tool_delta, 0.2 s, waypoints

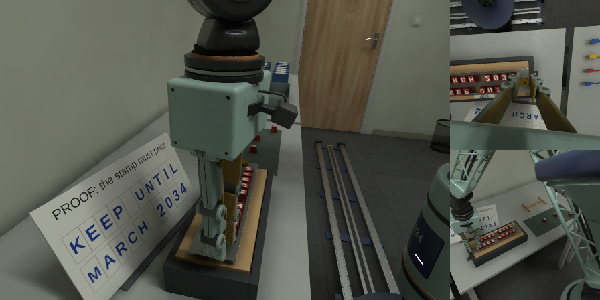R 1 302 327, 0 100 0, -41 0 -91, 25. Base. Camera 413, 1 43 90, 100 -3 0

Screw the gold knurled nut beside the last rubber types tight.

R499504500500500539494 B500500500
